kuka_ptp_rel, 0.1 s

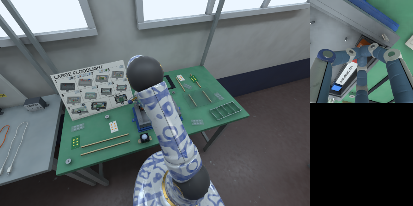R joints -21 39 -21 98 18 47 -9, 543 46 871, 0 0 -100, 100 1 0, 0, tips 0 -7 141, 7 0 141, -2 3 142. Torso joints 518. Base. Camera 13 129 1537, 61 -19 -77, -29 -96 0

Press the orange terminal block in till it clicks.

PTP_REL {A1 0.01, A2 0.42, A3 0.08, A4 -0.59, A5 0.06, A6 0.17, A7 0.15}
GRIP(22.7)
SET_thumb({thumb_x 0.0, thumb_y -5.1, thumb_z 5.3})
SET_index({index_x 5.6, index_y 2.8, index_z 8.3})
SET_middle({middle_x -6.2, middle_y 3.4, middle_z 8.7})
